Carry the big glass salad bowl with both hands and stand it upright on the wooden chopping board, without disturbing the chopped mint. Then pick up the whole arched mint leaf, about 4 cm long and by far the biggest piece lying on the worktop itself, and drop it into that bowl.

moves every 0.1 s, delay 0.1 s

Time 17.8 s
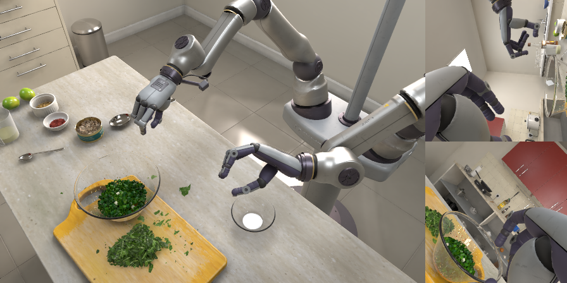C547 R456666417462588471462456419023t517521620i526584621m506536599r489531588 L512657364419537455558554439032t516473637i525424638m505425638r486423633

R511506493501517493500t501508496i500492496m500498495r500499495 L534495493
R513508491501522492500t500499498i500502498m500500502r500500502 L544493491500499499500
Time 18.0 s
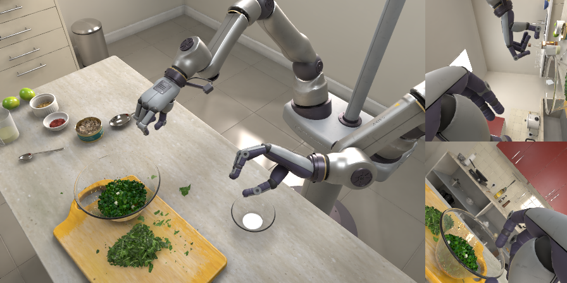C547 R458667416464590477449460424020t517522618i526580617m506536597r489530586 L519656362419537455558554439032t516473637i525424638m505425638r486423633

R515510490500524491500t499498498i500503499 L548492490
R516514491500524490500t499495499i500506499 L548493491500499500500
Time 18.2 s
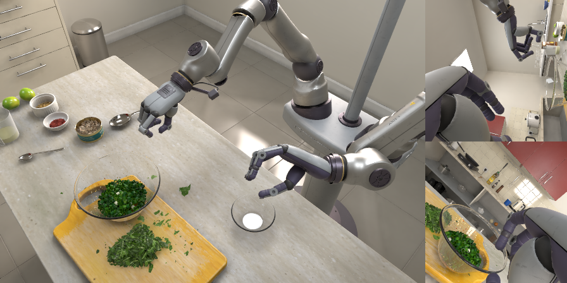C547 R461669414466593483435464433012t518526617i525576615m505535594r489530584 L529654361419538455559554440032t516473637i525424638m505425638r486423633

R516519492501525490500 L549494492
R517523492501525490500t500499500 L550494492500498500500
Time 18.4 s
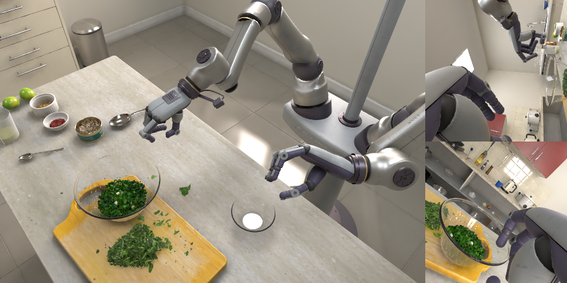C547 R465672413471595489421470447019t517523616i526580615m505536598r489530588 L540653359419537454559554440032t516473637i525424638m506425638r486423633

R517527492501524490500 L551493491500497500500
R516530492501525490500 L551493492500497501500
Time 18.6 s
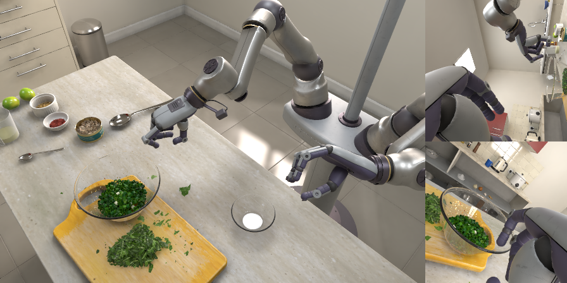C547 R468677411477597494410476463021t517522616i526581614m506536599r489530588 L551651357420537453560554441032t516473637i525424638m506425638r486423633

R515534489500525490500 L553493491500496501500
R514538487500525491500 L556492490500495501500
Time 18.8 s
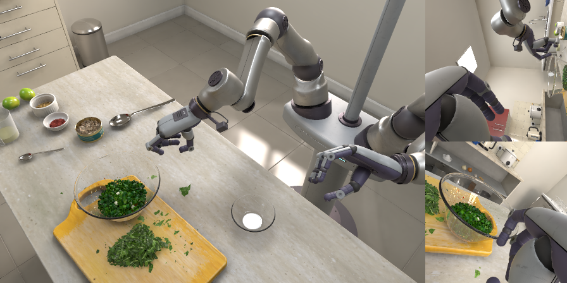C547 R472684410484599498403484481021t517522616i526582614m506536599r489530588 L563650356421537451561554442032t516473637i525424638m506425638r486423633

R512540488499523492500 L552493491499496500500
R510538489499520494500 L545494492499496500500
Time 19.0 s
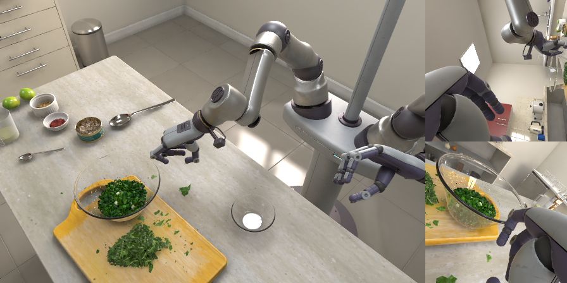C547 R476692407491600500400491500021t517522616i526582614m505536599r489530588 L575648354422536448562555444032t516473637i525424638m505425638r486423633

R507530491500515496500 L533495495500496500500
R505520494500509498500 L520497497
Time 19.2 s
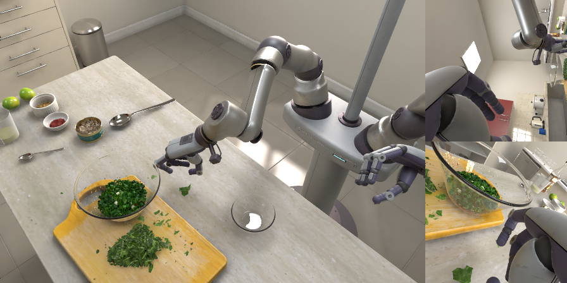C547 R478700405496600500401496516021t517522616i526582614m505536599r489530588 L585646352424535446564554446032t516473637i525424638m506425638r486423633

R502510498 L509499499
R500503500500501500500 L503500499
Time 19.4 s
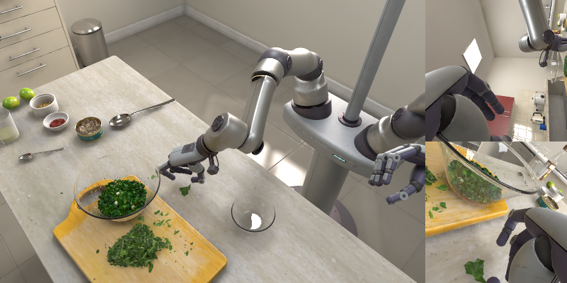C547 R479705403498600500403498523021t517522616i526582614m506536599r489530588 L590646352425535444565555447032t516473637i525424638m505425638r486423633

R499500500
hold
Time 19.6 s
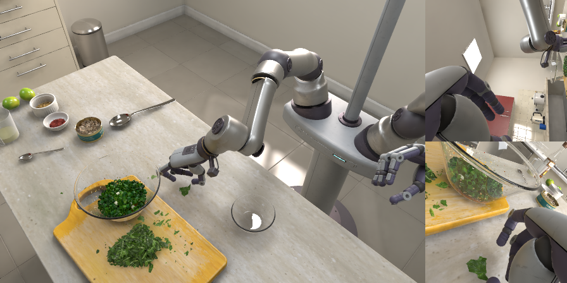C547 R480706403498600500403498524021t517522616i526582614m506536599r489530588 L591646351425535444565554447032t516473637i525424638m506425638r486423633

Rt500501499i500499500 L500500500
R501502499500501499500t500501500
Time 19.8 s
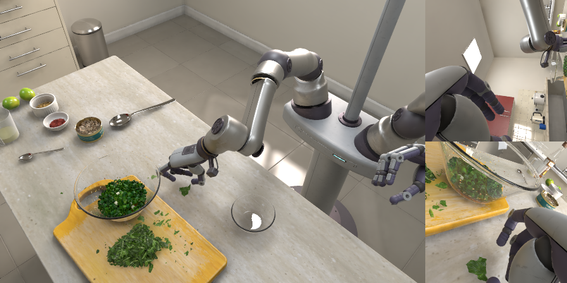C547 R479706403498600500403498524021t517522616i526582614m505536599r489530588 L591646351425535444565554447032t516473637i525424638m506425638r486423633

R501504499500502499500t501505499i500495499m500499497r500500497
R501505498500502499500t500501500i500500501m500501500r500501500
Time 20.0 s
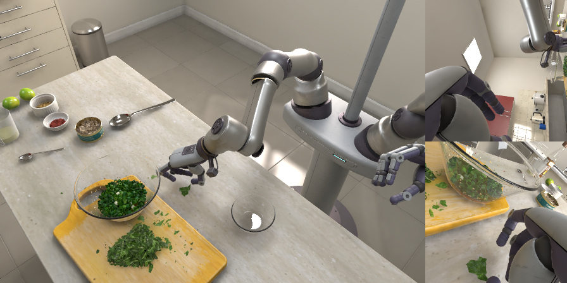C547 R480706403498600500403498525019t517522616i526581614m506536599r489530588 L591646351425535444565554447032t516473637i525424638m506425638r486423633

R501504498500502499500t501504499i500497499m500500498r500500498
R501505498500503499500t500499500i500500501m500501501r500500502
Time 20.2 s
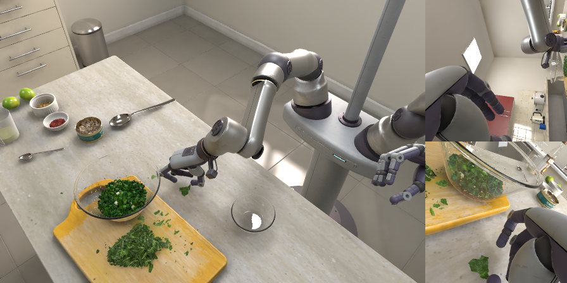C547 R480707403499600500404499526016t517525615i526579614m505536597r489531587 L591646351425535444565554447032t516473637i525424638m506425638r486423633

R501504498
R501505498500502500500
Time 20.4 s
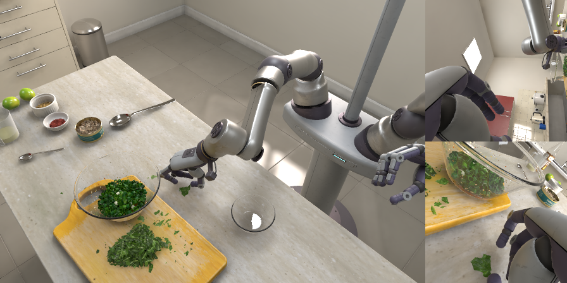C547 R480708402500600500404500528015t518526615i526578613m505536597r489531587 L591646351425535444565554447032t516473637i525424638m506425638r486423633

R501505499500503499500m500500501
R501505499
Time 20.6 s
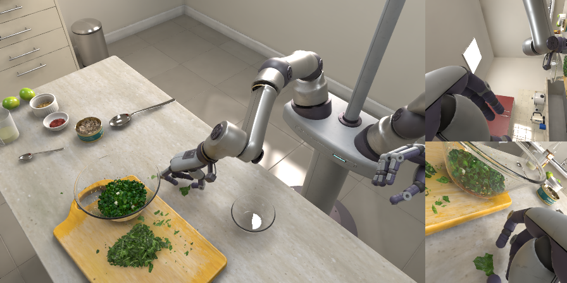C547 R480709402500600500405500530017t517524615i526579614m506537598r489530588 L591646351425535444565554447032t516473637i525424638m505425638r486423633

R500505499
R500506500
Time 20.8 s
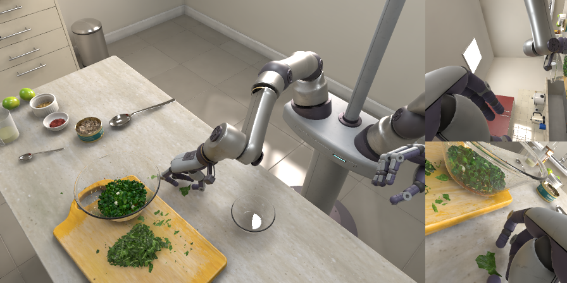C547 R481710402501600500405501532017t517524615i526579614m505536599r489530588 L591646351425535444565554447032t516473637i525424638m505425638r486423633

R500506500
R500505500
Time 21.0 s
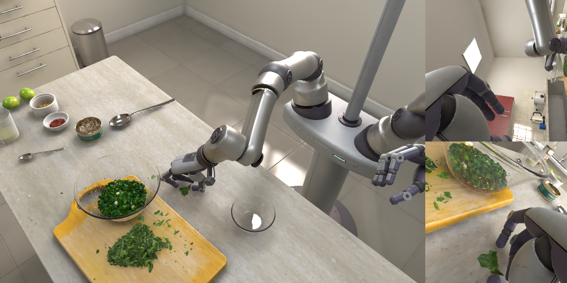C547 R481712402501600500405501532017t517524615i526579614m505536599r489530588 L591646351425535444565554447032t516473637i525424638m505425638r486423633

R500506500
R500506500
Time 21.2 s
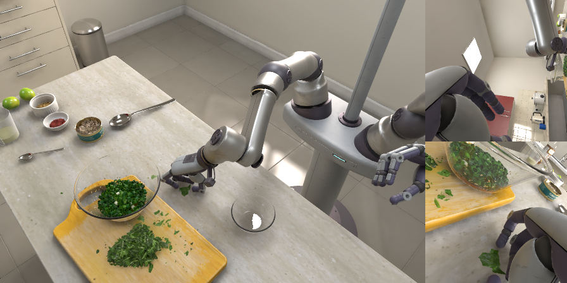C547 R481712401501600500405500531017t517524615i526579614m506536599r489530588 L591646351425535444565554447032t516473637i525424638m506425638r486423633

R500500500
hold
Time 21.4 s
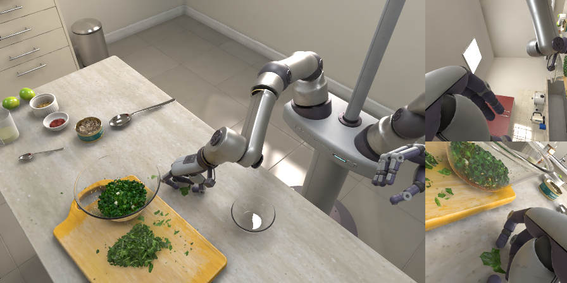C547 R481713401500600500405500531017t517524615i526579614m506536599r489530588 L591646351425535444565554447032t516473637i525424638m505425638r486423633

hold
hold
